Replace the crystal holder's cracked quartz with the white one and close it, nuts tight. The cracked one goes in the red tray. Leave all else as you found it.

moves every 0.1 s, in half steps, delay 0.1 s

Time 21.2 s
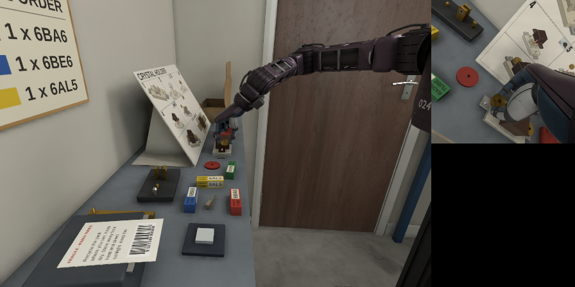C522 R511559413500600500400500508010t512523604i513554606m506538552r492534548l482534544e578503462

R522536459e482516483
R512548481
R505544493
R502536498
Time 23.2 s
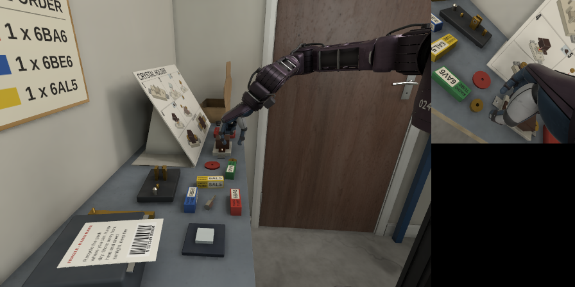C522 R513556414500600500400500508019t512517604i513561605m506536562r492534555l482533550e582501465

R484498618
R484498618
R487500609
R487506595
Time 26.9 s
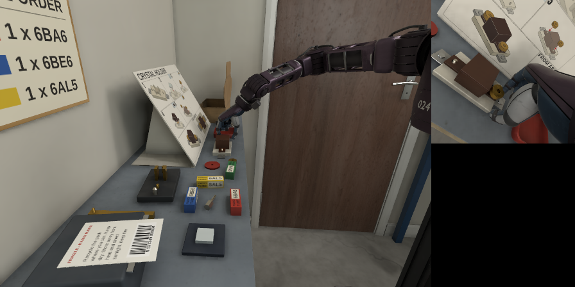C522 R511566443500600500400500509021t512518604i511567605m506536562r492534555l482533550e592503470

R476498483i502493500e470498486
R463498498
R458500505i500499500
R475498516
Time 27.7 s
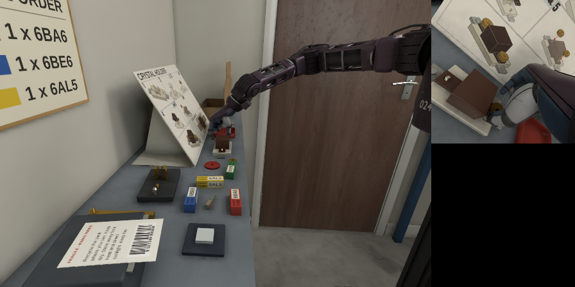C522 R504565445500600500400500508030t519506605i513561605m506536562r492534555l482533550e587503467

R537500519t492517499
R559500498t497513498
R560496483t500502500
R529498475t502497500
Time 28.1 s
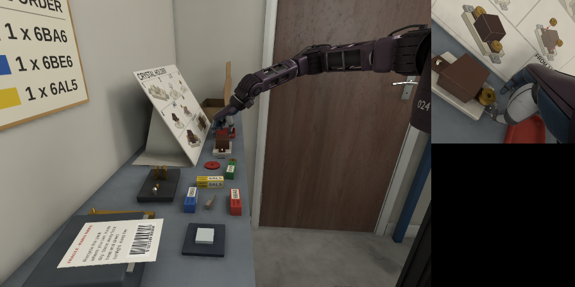C522 R510566448500600500400500509014t510522604i512561605m506536562r492534555l482533550e594502471

R500500471
R488502464
R493500459
R489498466t501499500i502495499
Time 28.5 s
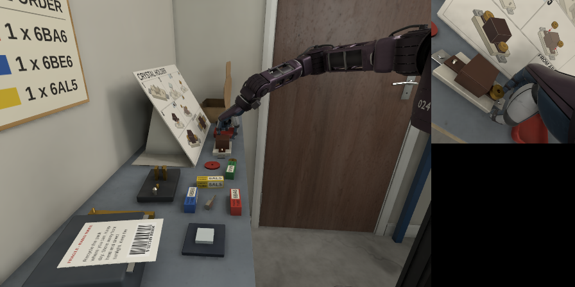C522 R511566443500600500400500509021t512518604i511566606m506536562r492534555l482533550e592503470

R476498483i503493499
R461498498i501495499
R458500505i500499500e470496484
R475500516i499501500
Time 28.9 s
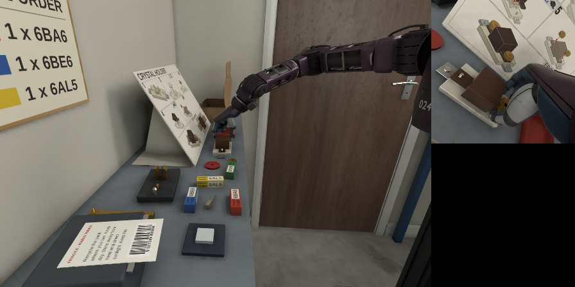C522 R506565441500600500400500509018t513517604i513560605m506536562r492534555l482533550e587503467

R494498528
R493498536t498506500
R486500538t494507500
R507500533t491511499
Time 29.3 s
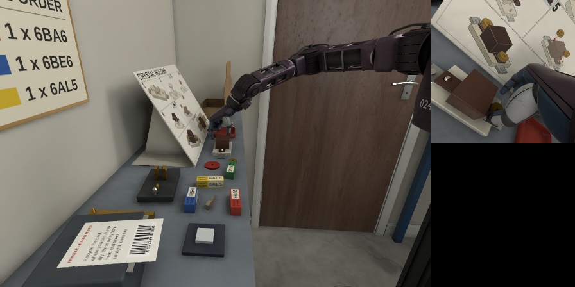C522 R504565445500600500400500508029t520507605i513561605m506536562r492534555l482533550e587503467

R537500521t490518499
R559500500t496515498
R560498483t500502500
R531498473t503497500
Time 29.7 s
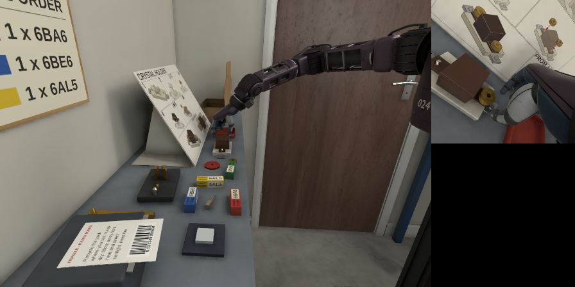C522 R510566448500600500400500509014t509522604i513561605m506536562r492534555l482533550e594502471

R500500471t503495501
R486500464i501498500
R491498457
R489498466i502495500
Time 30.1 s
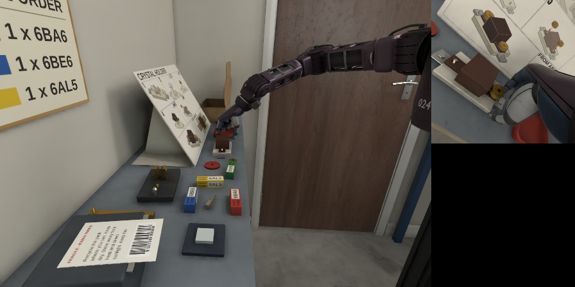C522 R511566443500600500400500509021t512518605i511566605m506536562r492534555l482533550e592503470

R476498483i502493500
R463500500e468496484
R458500505i500499501
R475498516i499501500
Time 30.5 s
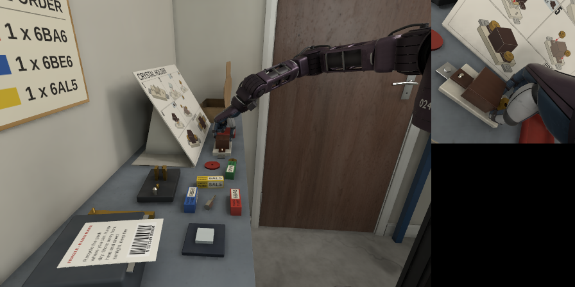C522 R506566441500600500400500508018t512517605i513560605m506536562r492534555l482533550e587503467

R494498528
R491498537
R486498538t494507499i500501500
R507498531t491511498
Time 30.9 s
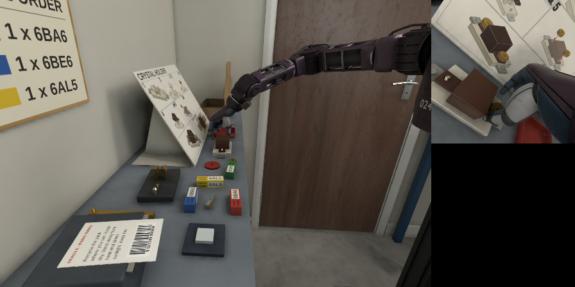C522 R504565445500600500400500508030t520506605i513561605m506536562r492534555l482533550e587503467

R533500522t491518498
R539500508t497514498
Rt501502500
Rt503497501
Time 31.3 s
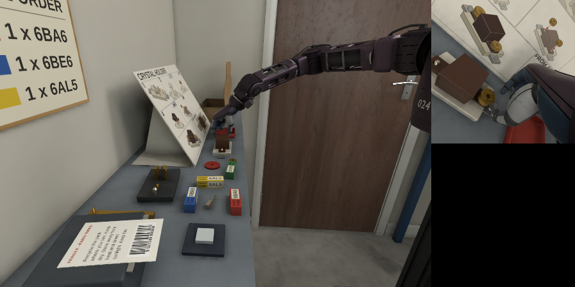C522 R508566449500600500400500509014t510522603i513561605m506536562r492534555l482533550e592502470

Rt503495501
hold
hold
R524498489
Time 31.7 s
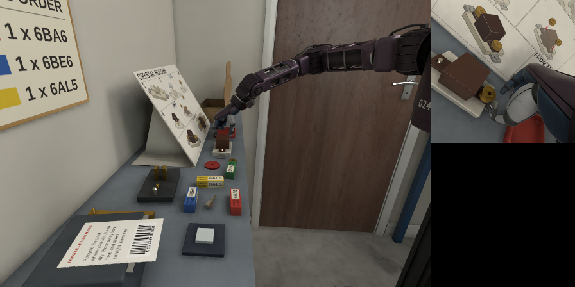C522 R508566449500600500400500508019t513518604i513561605m506536562r492534555l482533550e592502470

R541498479
R527500474
R500500473
R489500466
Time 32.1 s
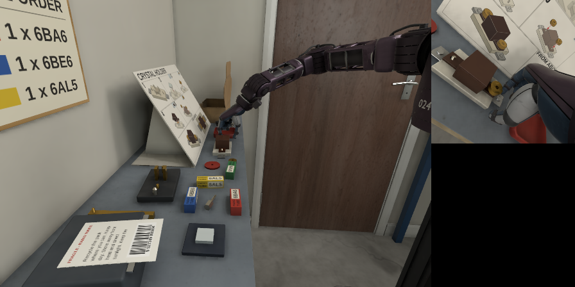C522 R513566446499600500400499509020t513517604i512564606m506536562r492534555l482533550e594502471

R493498457i502497500
R488498464i502494499
R475498481i502492499
R461498500e468496484
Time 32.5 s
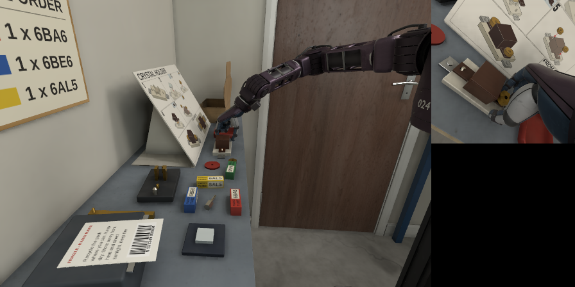C522 R510566440500600500400500509019t513517604i513562605m506536562r492534555l482533550e590503469

R459498507i500499500
R475498518i500501500
R493498526
R491498535t498505500
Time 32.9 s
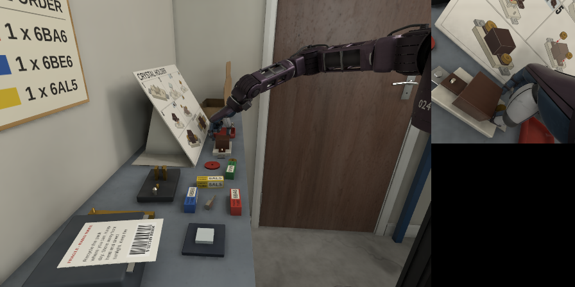C522 R504565442500600500400500508023t516512605i513560605m506536562r492534555l482533550e587503467

R486500538t494507500i499501501
R507500533t491510499
R537500521t491517498
R559500500t496513498
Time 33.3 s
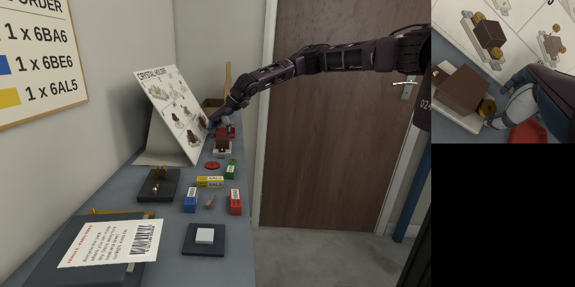C522 R505566448500600500400500509022t512514605i512562606m506536562r492534555l482533550e590502469

R560498483t500502500
R531498473t502497501
R500500471t503496501
R488500464500498498500
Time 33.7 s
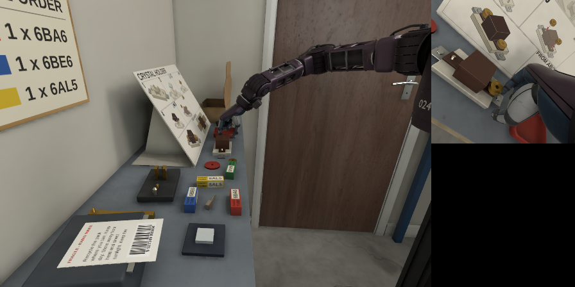C522 R513565446499600500400499509018t511519604i511564606m506536562r492534555l482533550e594502471

R491500457i502497499
R486498464i502494499
R476498483i502492499
R463498500e468496484
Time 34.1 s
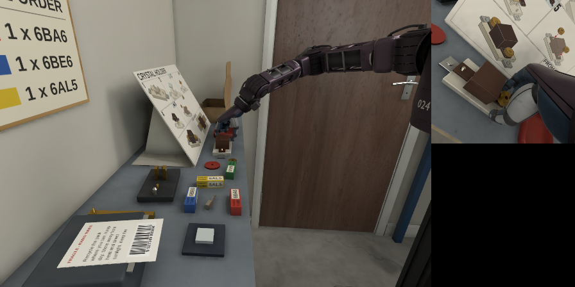C522 R510566440500600500400500508019t512518605i513562605m506536562r492534555l482533550e590503469

R458498505
R475498516i500501500
R494498528
R491498537
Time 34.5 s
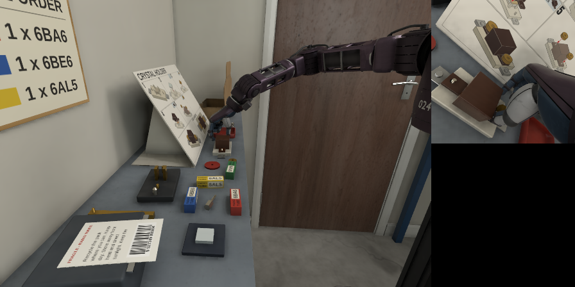C522 R504565442501600500400501508023t516512605i513560605m506536562r492534555l482533550e586503467

R486500538t494507499
R507500531t491511499
R537500519t492517498
R559500498t498512498
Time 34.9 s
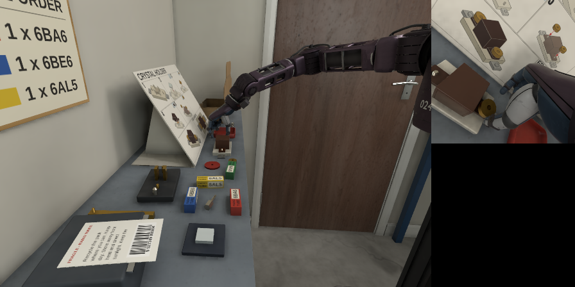C522 R504566448500600500400500508021t511515605i513561605m506536562r492534555l482533550e590502469

R560498483t501501500
R531498475t502497501
R500500471t502496501
R488500464
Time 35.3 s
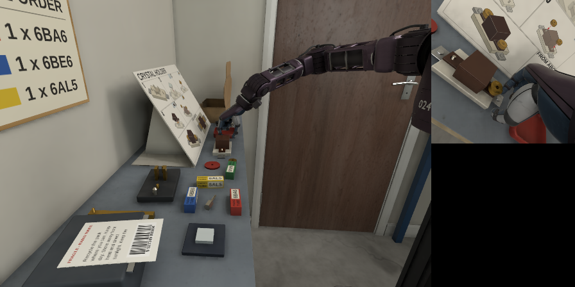C522 R513565446500600500400500508018t512519604i512564605m506536562r492534555l482533550e594502471

R493500457
R489498466i502494500
R476498483i502492500e470496486
R461498500
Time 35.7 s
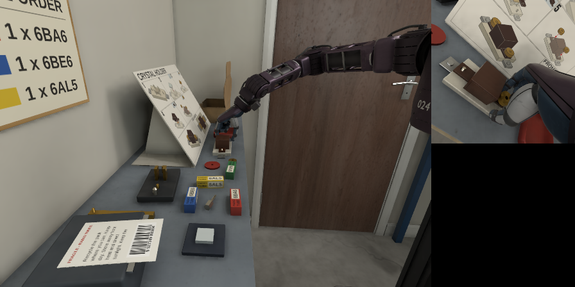C522 R510566440500600500400500508019t512518604i513562605m506536562r492534555l482533550e590503469

R458500505i500499500
R475500516i499501500
R494498528i499502500
R491498537
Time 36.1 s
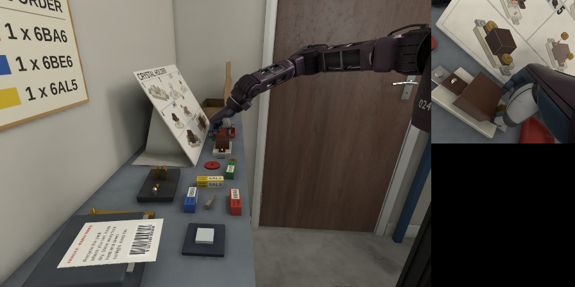C522 R504566442501600500400501508023t516512605i513560605m506536562r492534555l482533550e586503467

R486500538t495507499
R507500533t491511499
R537500521t492517499
R559498498t497514499
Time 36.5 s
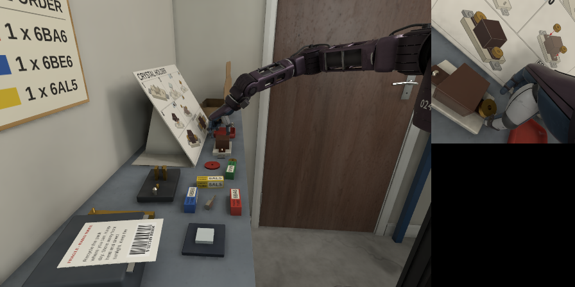C522 R504566448500600500400500508021t512515604i513561605m506536562r492534555l482533550e590502469

R560496483t501502500
R531498473t502497500
R500500471
R488502464
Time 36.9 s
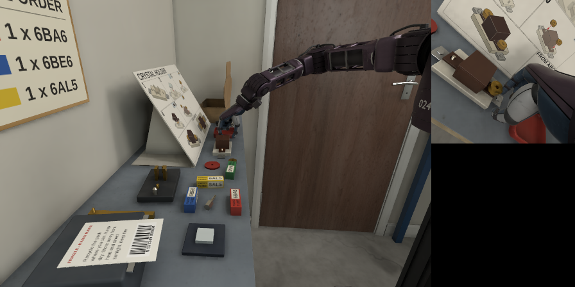C522 R513565446500600500400500508018t512520604i511564605m506536562r492534555l482533550e594502471

R493500457
R489498466i502494500
R476498483i502492500
R461498500e468494484
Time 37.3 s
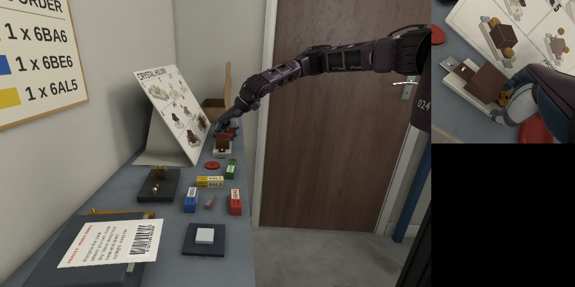C522 R510566440500600500400500508019t512518604i512562605m506536562r492534555l482533550e590503469

R458500505
R475498516i500501500
R494498528
R491498537t499505500i500502500
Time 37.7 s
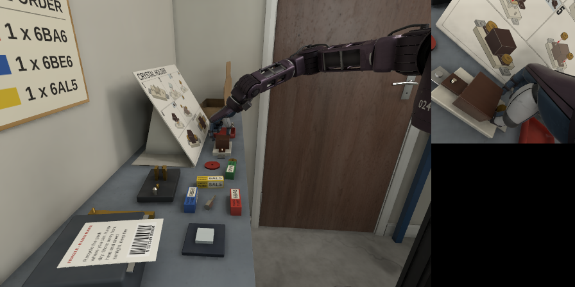C522 R504565442501600500400501508023t515512605i513560606m506536562r492534555l482533550e586502467

R486500538t495507500
R507500531t492511500
R537500519t492517499
R561500497t497511499
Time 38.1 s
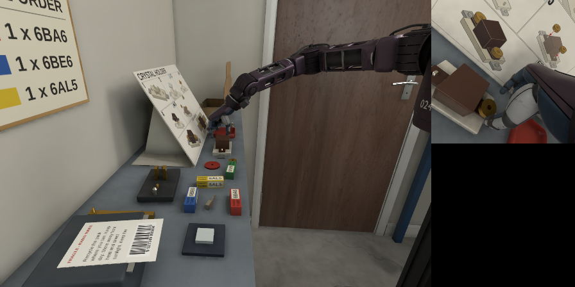C522 R504566448500600500400500508021t512515605i513561606m506536562r492534555l482533550e590502469

R560498483t500501500
R529498475t502497500
R498500472
R488500464
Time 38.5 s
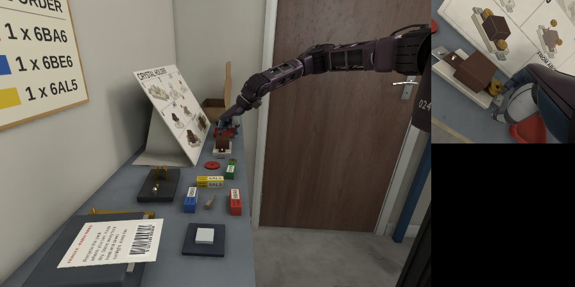C522 R513565446500600500400500508019t512519605i512564606m506536562r492534555l482533550e594502471

R493500459i501496499
R490500471i501493499
R479500486
R479500496t500499500i500495500
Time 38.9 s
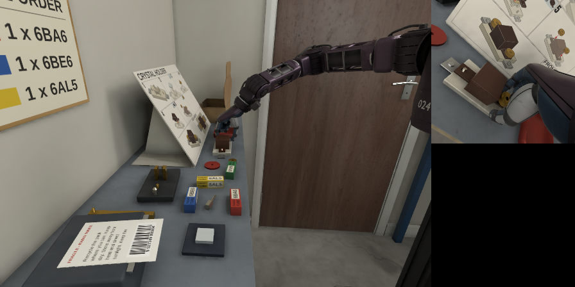C522 R510566440500600500400500508018t512518604i513561605m506536562r492534555l482533550e590503469

Ri500498500
R498498498i500501500
Ri500502500
hold
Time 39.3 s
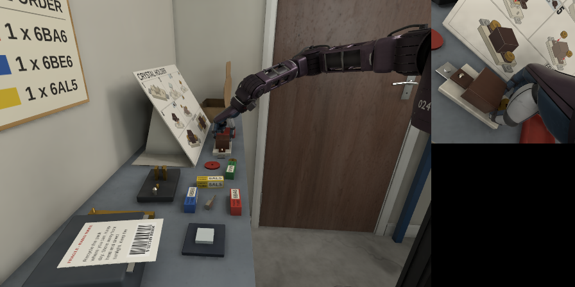C522 R507566440500600500400500508018t512517604i513559605m506536562r492534555l482533550e589503468

R503496505i500501500
R504494518
R502492520t501505500i500496500
R501496514500502500500i500496500
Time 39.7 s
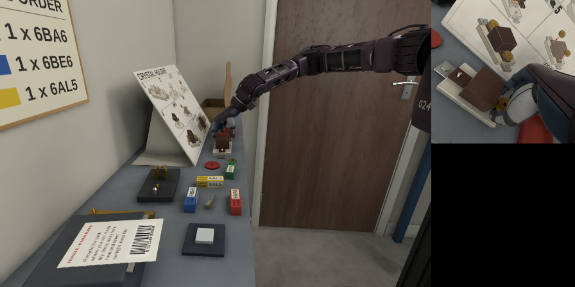C522 R508565442500600500400500508019t512517604i513561605m506536562r492534555l482533550e590503469

Rt500505500
R502500498500500500500t500504500i500496500
Rt500499500
Ri500496500
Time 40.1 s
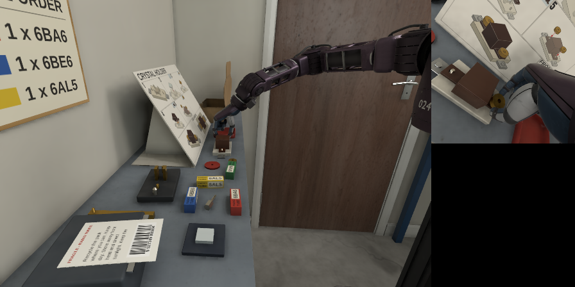C522 R508565443500600500400500508012t513521605i513557605m506536562r492534555l482533550e590503469

Rt500504499i500498499
Rt501509498i501494498m500500498r500500499l500500499
Rt501510498i501494498m500500497r500500497l501500498
R502496498i501493498
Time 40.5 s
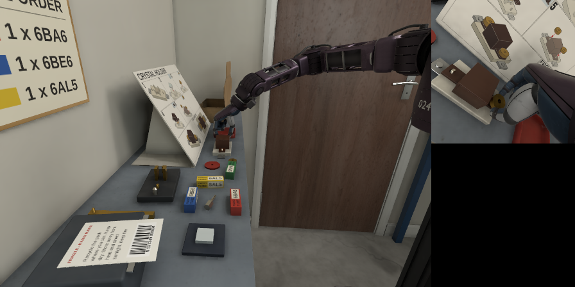C522 R508565443500600500400500508011t513522604i513555605m506536561r492534555l482533549e590503469

R500494498m500500497l501500498
R500494498i501492498m500500497r500500498l500500498
Rr500500498l500500498
Rt501509498m500500497r500500498l500500498
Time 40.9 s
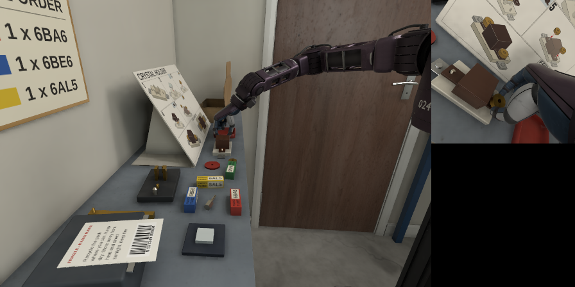C522 R508564443500600500400500508011t513523604i513555605m506536557r492534552l483533547e590503469

R502498498r500500498l500500498
R502496498i501492498m500500497r499500498
R502484498t501509498i501491498r499500498l500501498
R500472500t501510498m500501498r500501498e500484502
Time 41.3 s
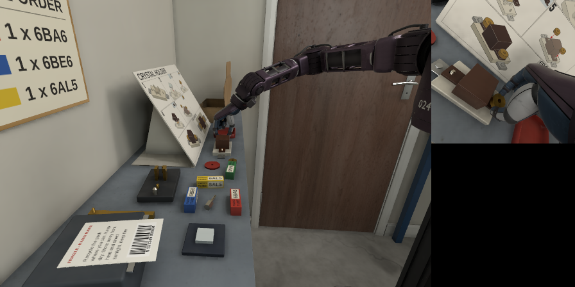C522 R508564443500600500400500508010t513523604i513555605m506536554r492534549l482533545e590502469

R497468507
R494476518i501490497r500501499l500501499
R484488540t501510497r500501499
R476498558t501511497i502489497
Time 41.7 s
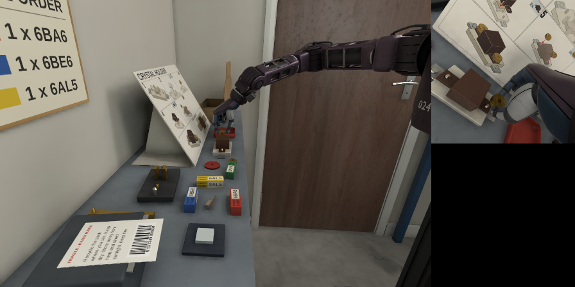C522 R507559446500600500400500508011t513523604i513555605m506537553r492535548l482534543e591500470

R477516554i502489497r500501499
R484532538
R493542516
R499544504
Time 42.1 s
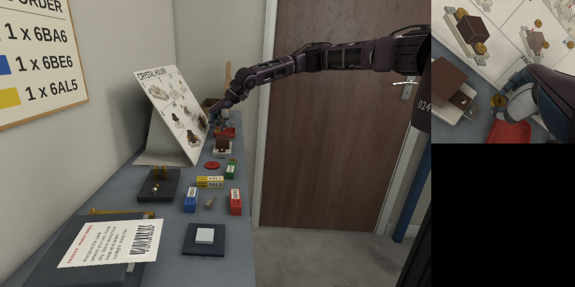C522 R503563455500600500400500508010t513523604i513555605m506537553r492536547l482535543e589502469

R502536498
R502526498t501508498i501492498
R502512498t500503499i500497499
Rt500499500i500501500
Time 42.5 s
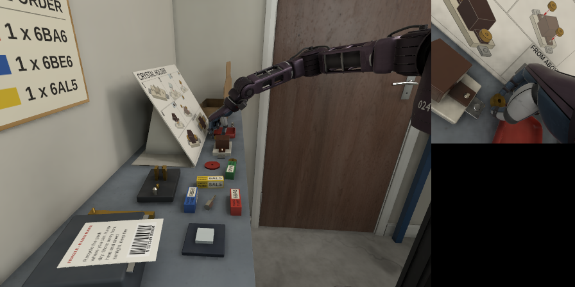C522 R503570455500600500400500508011t513523604i513555605m506537553r492536547l482535543e588504468

Rt500497500i500503500
Rt500496500i500504500
hold
R500498498t500497500m500499502r500500501l500500501
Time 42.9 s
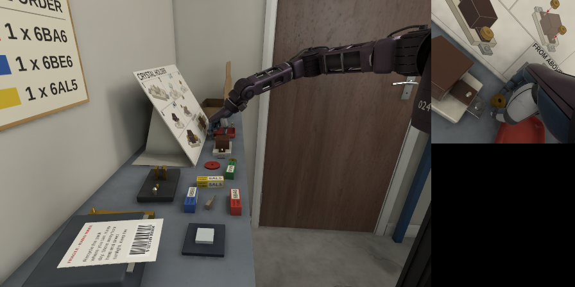C522 R503570456500600500400500508016t512520604i513558605m506537553r492536547l482535543e588504468

Ri500502500m500500505r500498505l501498502
R500488498m500499507r500499504l500499504
R502472498r500498504l500499503
R502450498t501488500i500512500m500500504r500499504
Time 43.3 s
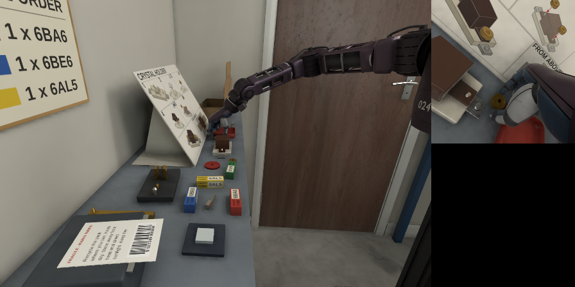C522 R502569456500600500400500508018t512518604i513561605m506536559r492535551l482533546e588504468

R503432495500498500500t501486500i500514500m500500503r500499504l500500501
R505432485t500488500r500501503l500500501e508468507
R508454470r500500501l500500501e505478503
R511476455r500500501l500500501
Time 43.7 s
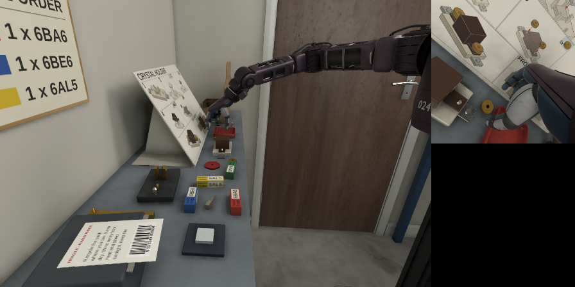C522 R503557454500600500400500507038t513505604i513574605m506536562r492534555l482533547e590499469

R511492447l500500501
R513498444l501500502
R512500442500498500500
R512500442
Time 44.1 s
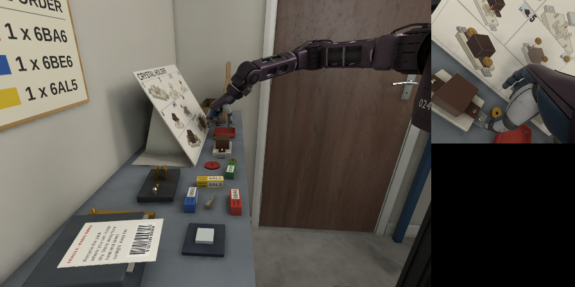C522 R505556445500600500400500507039t512504604i513575605m506536562r492534555l482533549e589499469

R512498442
R510506451
R508522461
R505532476
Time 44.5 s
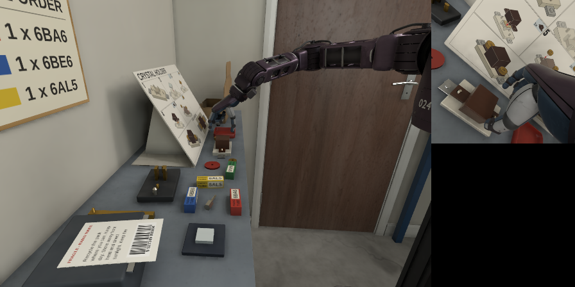C522 R507557435500600500400500507039t512504604i513575605m506536562r492534556l482533550e587500468

R503536487
R503526495t500505500i499494500
R502514498
R502504498i500494500
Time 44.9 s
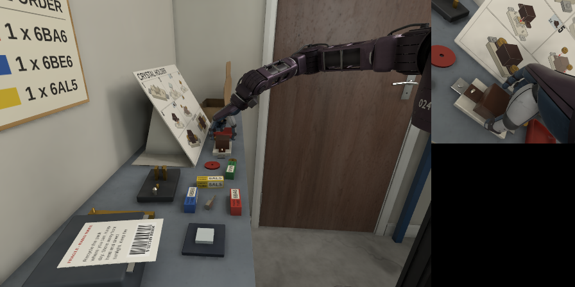C522 R507563433500600500400500506036t512506604i512572605m506536562r492534556l482533550e586503467

Rt500504500i500494500
Rt500504500i500495500
Rt500504500i500495500
Rt500501500i500499500
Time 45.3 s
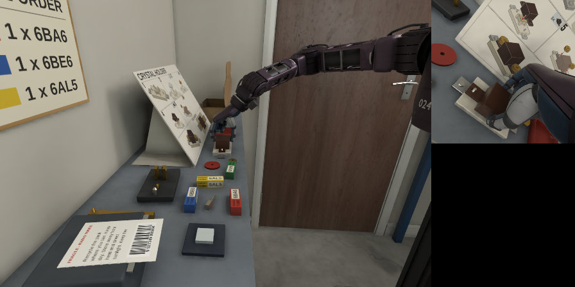C522 R507563432500600500400500506029t512510604i512566605m506536562r492534555l482533550e586503467

Rt501505500i501494500m500500499r500500499
Rt501510499i502490499m500500497r500500498l500500498
Rt501512499i502488498r500500497
Rm500500497
R502496498t501513499i501487498m500500497r500500498l500500498
R502482498r500500498e498486500
R502464500m500500497r500500498l501500498
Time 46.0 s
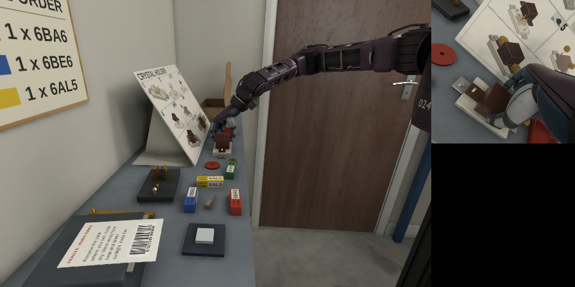C522 R507563433500600500400500507027t513511605i513565605m506536558r492533552l482533547e586502467

R505448505
R515446513500502500500m500500497r500500498l500501498
R532460536500506500500
R551480559500510500500
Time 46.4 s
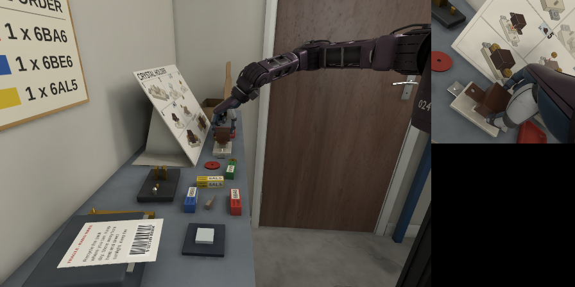C522 R509554434500600500400500507027t513511605i513565605m506536555r492533550l482534545e590498469

R563496576500512500500m500501499r499501498l500501498
R563504574500512500500
R549520557500510500500
R529538533
